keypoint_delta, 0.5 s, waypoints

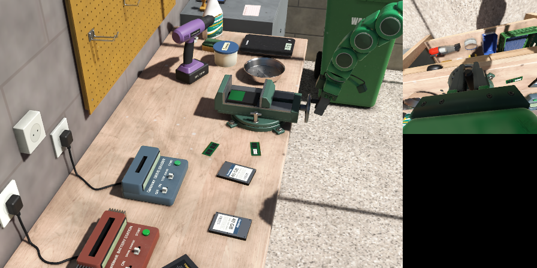R 376 913 1344, -25 97 7, -25 0 -97, 20. Camera 984, -1 60 80, 100 1 0

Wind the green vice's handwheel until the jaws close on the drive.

R515548557498500497501501506
